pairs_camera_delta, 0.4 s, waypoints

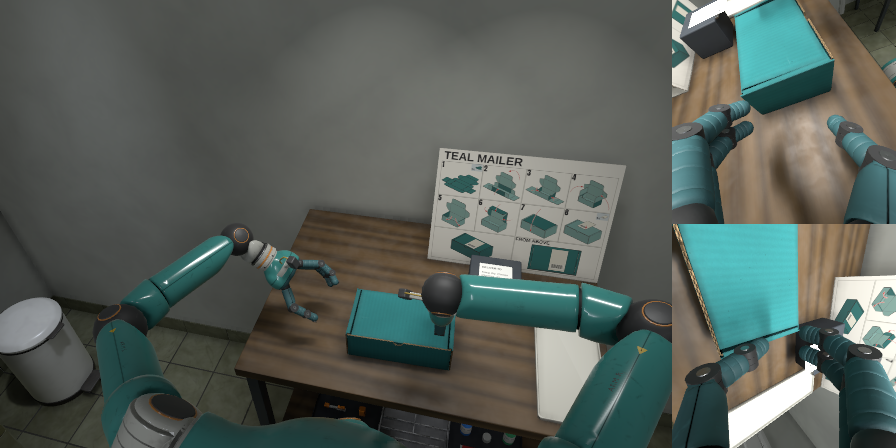R 221 172 1072, 19 24 95, 16 -96 22, 30, tips 0 -24 145, 12 23 147, -12 23 147. L -31 165 1182, 79 56 25, -44 80 -41, 77, tips 0 53 146, 12 -41 147, -12 -39 147. Base. Camera 1791, -6 -75 -65

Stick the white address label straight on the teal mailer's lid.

R: position x=+53 y=+2 z=+5 rotation rx=+16.3 ry=+2.4 rz=-3.6 grip=-1 thumb thumb_x=+0 thumb_y=+0 thumb_z=+0 index index_x=+0 index_y=-1 index_z=-1 middle middle_x=+0 middle_y=+0 middle_z=+0 | L: position x=-1 y=-17 z=-4 rotation rx=+8.7 ry=+0.8 rz=+8.3 grip=-33 thumb thumb_x=+0 thumb_y=-16 thumb_z=-1 index index_x=+0 index_y=+19 index_z=+0 middle middle_x=+0 middle_y=+19 middle_z=+0 | base forward=+0 left=+0 turn_left=+0.0
